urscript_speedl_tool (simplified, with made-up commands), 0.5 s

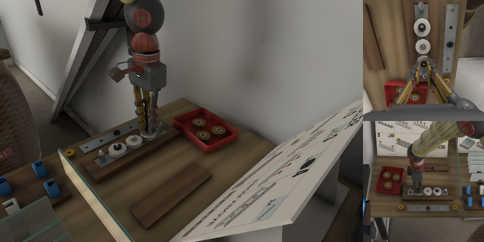R -74 357 508, 0 100 0, -71 0 71, 17. Camera 418, 3 56 83, 100 -5 0

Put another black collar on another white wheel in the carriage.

speedl(in_tool([0.001, 0.001, 0.015, 0.00, 0.00, 0.00]), a=5)
rq_move(232)
